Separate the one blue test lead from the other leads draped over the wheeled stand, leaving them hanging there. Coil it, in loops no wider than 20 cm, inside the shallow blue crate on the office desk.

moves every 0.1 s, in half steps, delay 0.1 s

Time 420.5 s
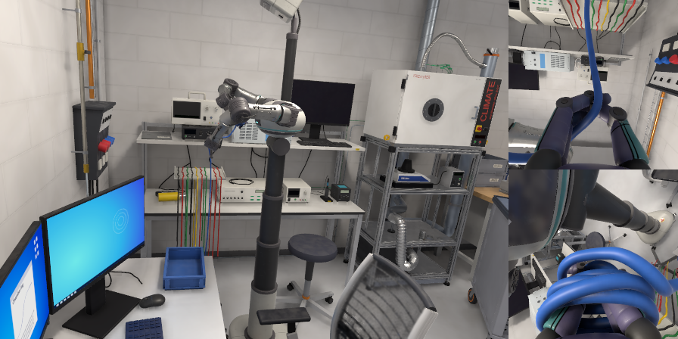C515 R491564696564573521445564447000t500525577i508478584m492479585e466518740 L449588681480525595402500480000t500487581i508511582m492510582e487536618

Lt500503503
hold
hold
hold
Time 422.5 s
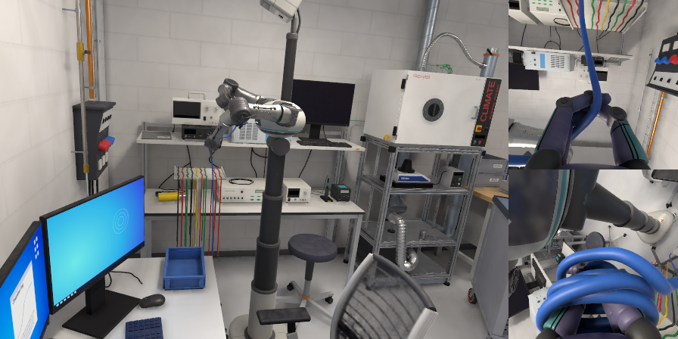C515 R491564696564573521445564447000t500525577i508478584m492479585e466518740 L449588681480525595402500480000t500487581i508510582m492510582e487536618

Rt500499501
hold
hold
hold
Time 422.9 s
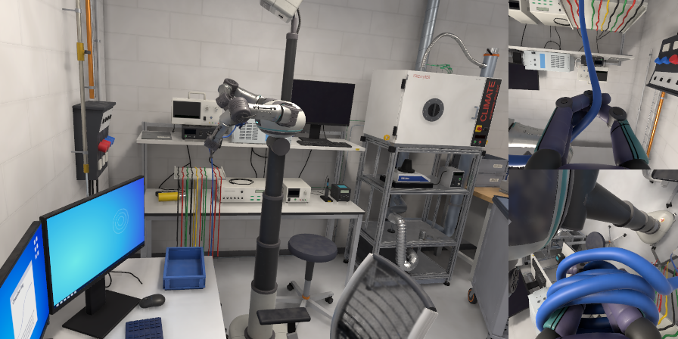C515 R491564696564573521445564447000t500525577i508478584m492479585e466518740 L449588681480525595402500480000t500487581i508510582m492510582e487536618

Lt500503503
hold
hold
hold
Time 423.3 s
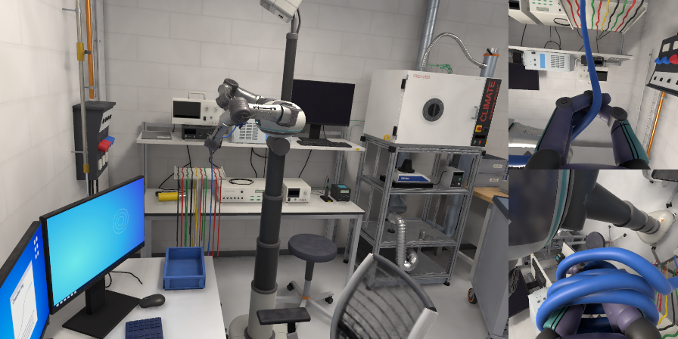C515 R491564696564573521445564447000t500525577i508478584m492479585e466518740 L449588681480525595402500480000t500487581i508510582m492510582e487536618

hold
hold
Lt500502502
hold
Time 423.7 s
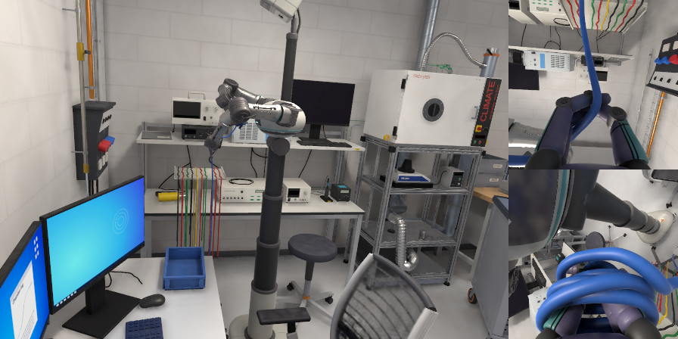C515 R491564696564573521445564447000t500525578i508478584m492479585e466518740 L449588681480525595402500480000t500487581i508510582m492510582e487536618

hold
hold
hold
Lt500503502
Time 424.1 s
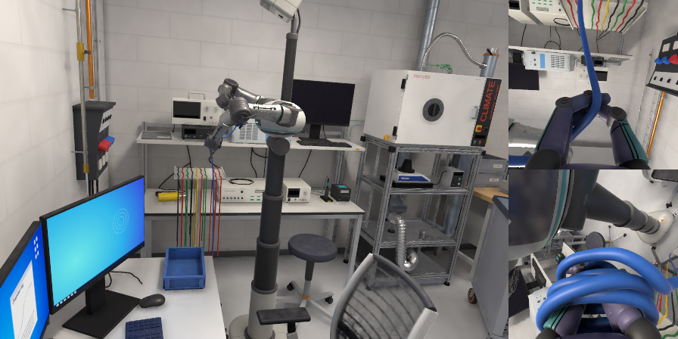C515 R491564696564573521445564447000t500525577i508478584m492479585e466518740 L449588681480525595402500480000t500487581i508510582m492510582e487536618

hold
hold
Lt500503503
hold
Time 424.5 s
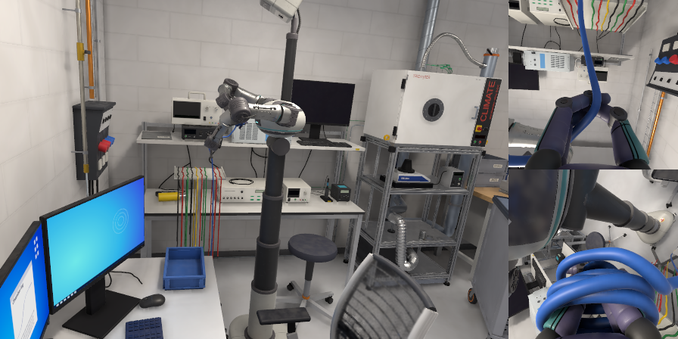C515 R491564696564573521445564447000t500525578i508478584m492479585e466518740 L449588681480525595402500480000t500487581i508510582m492510582e487536618

hold
hold
hold
Lt500502502
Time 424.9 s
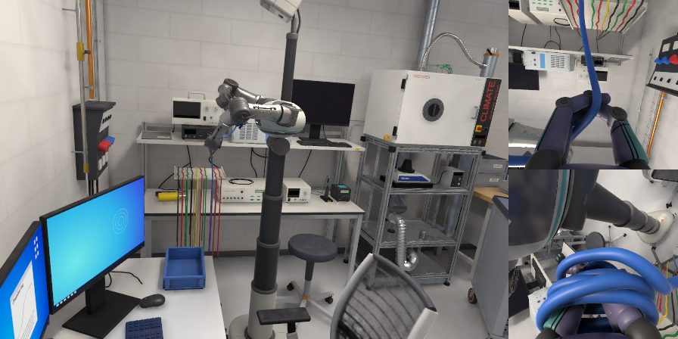C515 R491564696564573521445564447000t500525577i508478584m492479585e466518740 L449588681480525595402500480000t500487581i508510582m492510582e487536618

hold
hold
hold
hold
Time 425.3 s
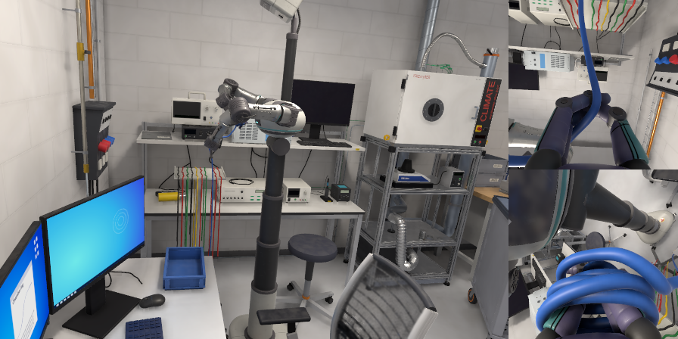C515 R491564696564573521445564447000t500525578i508478584m492479585e466518740 L449588681480525595402500480000t500487581i508510582m492510582e487536618

hold
hold
hold
Lt500503503
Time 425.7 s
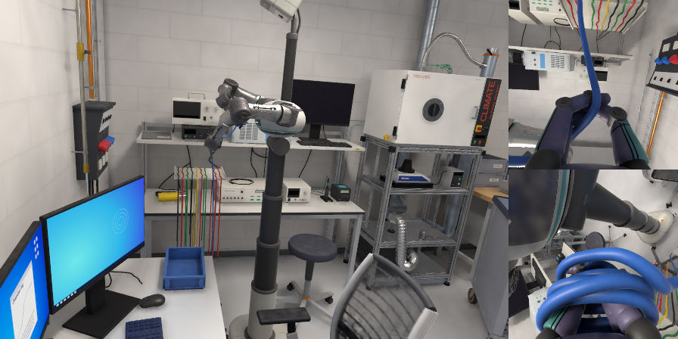C515 R491564696564573521445564447000t500525577i508478584m492479585e466518740 L449588681480525595402500480000t500487581i508510582m492510582e487536618

Rt500498502
hold
hold
hold
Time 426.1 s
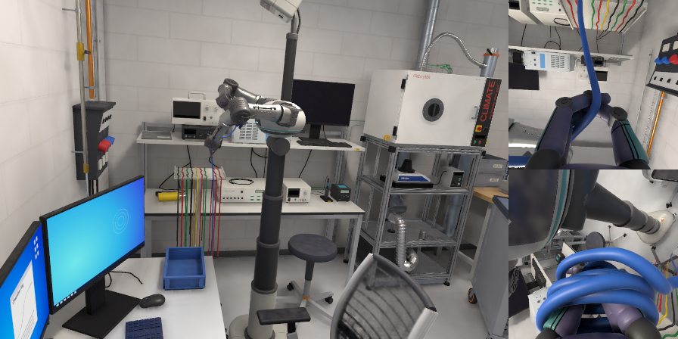C515 R491564696564573521445564447000t500525577i508478584m492479585e466518740 L449588681480525595402500480000t500487581i508510582m492510582e487536618

Rt500499501 Lt500502502
Lt500502501
hold
Rt500499500
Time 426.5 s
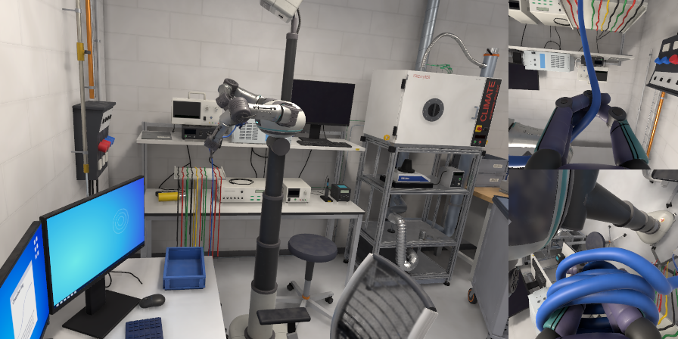C515 R491564696564573521445564447000t500525577i508478584m492479585e466518740 L449588681480525595402500480000t500487581i508510582m492510582e487536618

Rt500499501
Re494518504
Rt500498502e488538506 Lt500503503
Re486546506
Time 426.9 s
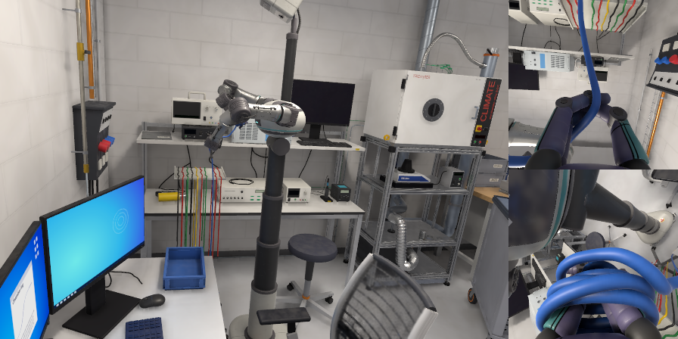C515 R491564696564573521445564447000t500525577i508478584m492479585e465522741 L449588681480525595402500480000t500487581i508510582m492510582e487536618

R502498494498500498500t500499501e488542502
R506498480492504494500e492532494
R512496460482508490500e494526488 L502500504502500500500
R518494432466514484500t500499500 L506498510508500502500
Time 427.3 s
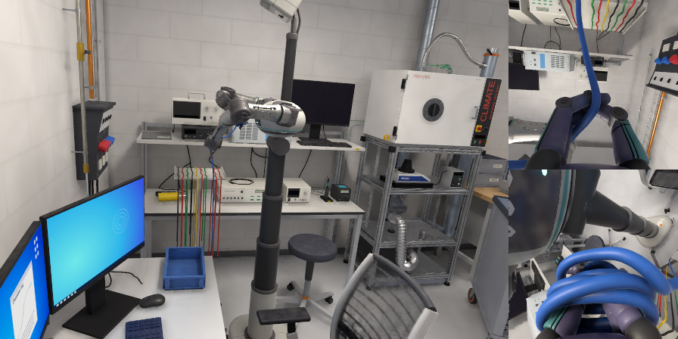C515 R492563692567572517445563445000t500526578i508478584m492479585e463528741 L449588681480525595402500480000t500487581i508510582m492510582e487536618

R520494412450522482500 L512496516518500504500
R510492402436528488500 L520494522528500506500t500502502
R496492402430532500500t500498502 L524492524532500506500
R476492408432536512500e500516504 L524492518528500506500
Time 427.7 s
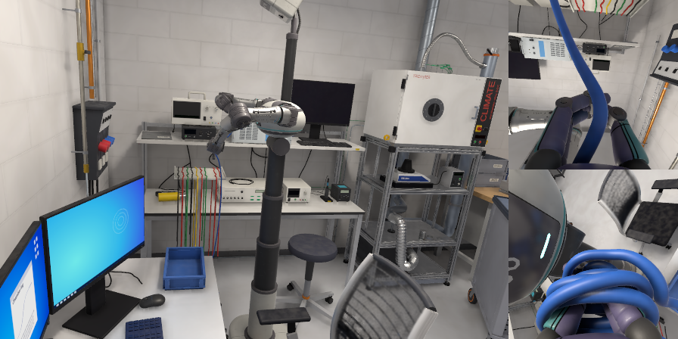C515 R495562672573564476440544433000t500525577i508478584m492479585e462536738 L452587685480509598402500480000t500487581i508510582m492510582e487541617

R456494416436538524500 L524494512522500506500
R444496428444538536500 L520496506518500504500
R438500440456540544500 L518496504516500502500
R432506452466542552500 L516498502512500502500
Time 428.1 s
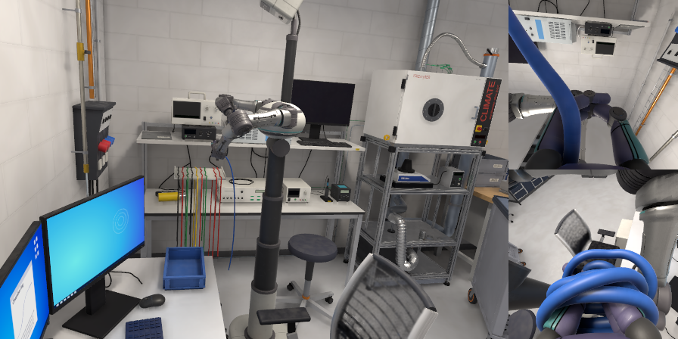C515 R484561654546556431417499444000t500525577i508477583m492478584e462538739 L457586688480492598402500480000t500487581i508510582m492510582e489549615

R434508464476540552500t500498501 L512498500508500502500
R444506480488530544500e514418480 L510498498t500503503
R454506490498522536500t500498502e506464484 L508498498
R456508492500522534500t500498503e494516492 L506500498
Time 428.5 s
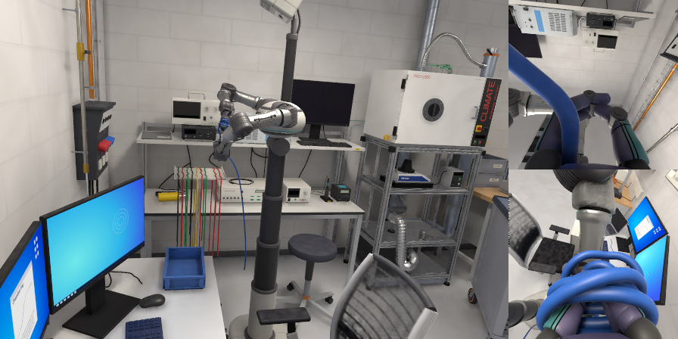C515 R471563647506554416413462468000t500525576i508477583m492478584e464524736 L459585687480487597402500480000t500487581i508510582m492510582e489551614

R442512496506528542500 L504502498496500500500
R424516502518536554500 L504500498494500500500
R416522512530540556500t500498502 L506502496490500498500t500502502
R416524524542538550500t500499501 L504504492484498496500t500502501
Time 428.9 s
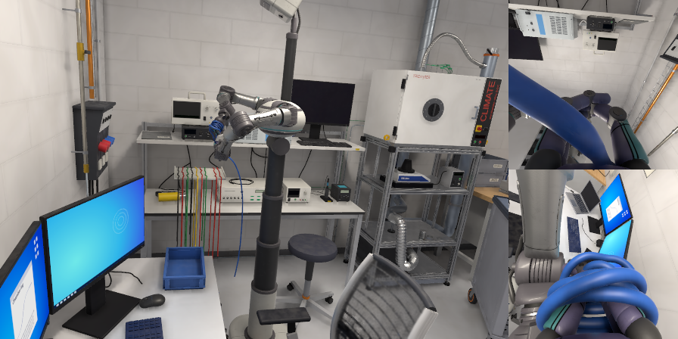C515 R453567648462558428428433483000t500525578i508477583m492478584e463527731 L460586687480491598402500480000t500487581i508510582m492510582e490549613

R420528540554536542500e512472456 L500504492480498496500
R424530556564534532500t500499500e514476456 L498504494478500496500
R430530574572532518500e514478462 L496504494474500494500t500502502
R442528586576528504500m500496495e512484470 L496504494474500494500
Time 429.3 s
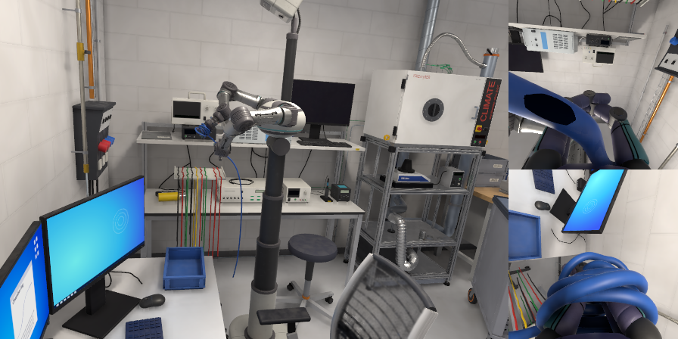C515 R437573658434567466440426470000t500525577i508477583m492478584e465522724 L460587685480506598402500480000t500487580i508510582m492510582e490544612

R462520600574524490500t500498502e508488486 L502504496474500496500
R482510610572522476500e504488502 L506504496474498496500t500502503
R508502618568520460500e500488518 L506504496476498496500
R536498620560516448500t500499501 L504504494480500496500
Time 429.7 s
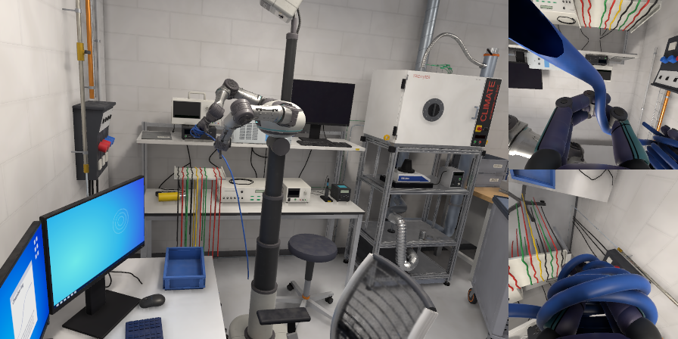C515 R431577685446580525423465447000t500525577i508477583m492478584e467519722 L460588684480528594402499480000t500487582i508510582m492510582e490535613

R566498616548514436500 L502502492484500496500
R594498604536514428500 L498502490488500496500
R618494576522512424500 L492500490494500498500
R634488544508512420500 L488500492
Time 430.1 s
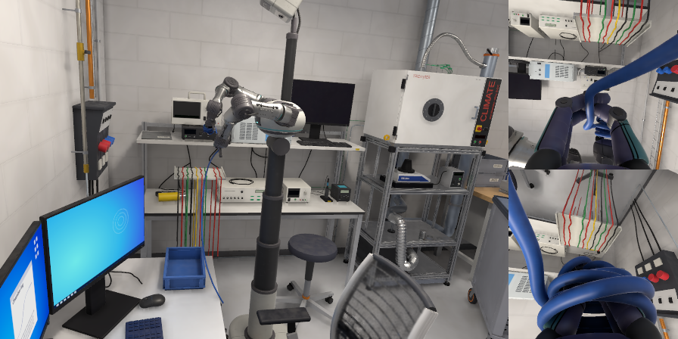C515 R451577707493585553415523453000t500525577i508477583m492478584e466517733 L459589682482537591402500480000t500487581i508510582m492509583e489531614

R638484508492514418500 L488500496504500502500t500502501
R634482476480514422500 L486498498508500502500
R614482454468514432500 L484498500512500502500
R592482444462514444500e488540516 L486500500514500504500
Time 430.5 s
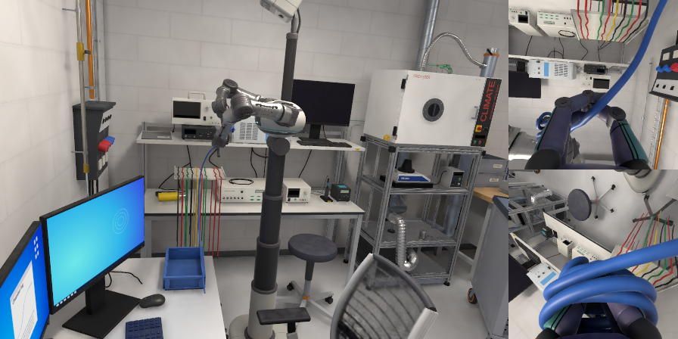C515 R477574705541580544432559456000t500526577i508478583m492478583e465519737 L457588683481533592402500480000t500486580i508509583m492507584e489532615

R568486452466512462500 L488502498512498502500t500504503
R542490466474510480500 L492500500510500502500
R522494480484504490500 L496500502
L498500502504500500500t500503503
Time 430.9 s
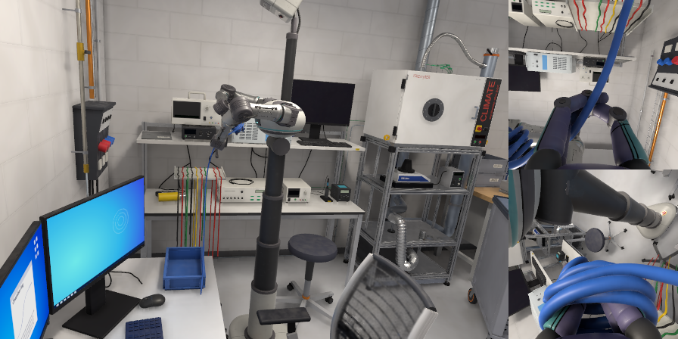C515 R489572696564573524444566449000t500526577i508478583m492477583e463526739 L456588683480526594402499480000t500486581i508509583m492508583e488535615

R506498498
Lt500503503
hold
hold
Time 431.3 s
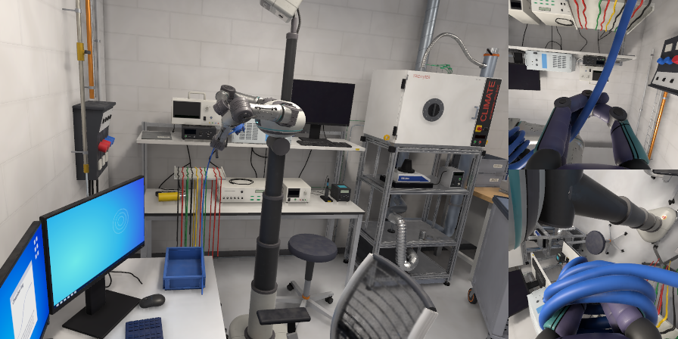C515 R489571695565572523445566449000t500526577i508477583m492477583e463527739 L455588683480525595402500479000t500487581i508509583m492508583e488535615

Lt500503502
hold
hold
Re498514506
